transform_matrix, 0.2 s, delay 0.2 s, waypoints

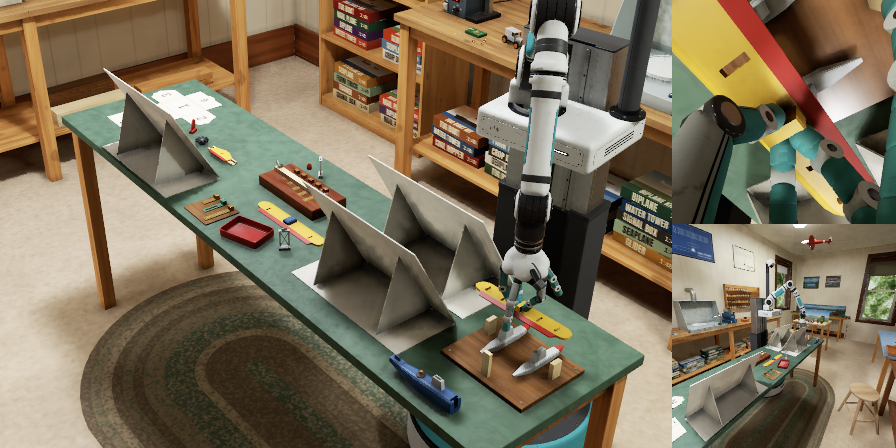R 460 257 151, -1 1 -100, -9 -100 -1, 8, tips 0 -13 146, 89 -29 146, 7 9 146, -7 9 146, -94 -31 144. Base. Camera 1960 1074 1395, -62 -57 -53, -68 73 0
matrix: 0.996 -0.087 -0.006 0.460 -0.087 -0.996 0.014 0.257 -0.008 -0.013 -1.000 0.151; gripper: 0.008; thumb: 0.000 -0.013 0.146; index: 0.089 -0.029 0.146; middle: 0.007 0.009 0.146; ring: -0.007 0.009 0.146; little: -0.094 -0.031 0.144
base: 0.000 0.000 0.000

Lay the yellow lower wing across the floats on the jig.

matrix: 0.988 -0.152 0.001 0.462 -0.152 -0.988 0.019 0.270 -0.002 -0.019 -1.000 0.112; thumb: 0.000 0.013 0.128; middle: 0.002 -0.011 0.133; ring: -0.001 -0.013 0.132; little: -0.094 -0.031 0.143
base: 0.001 0.001 0.000
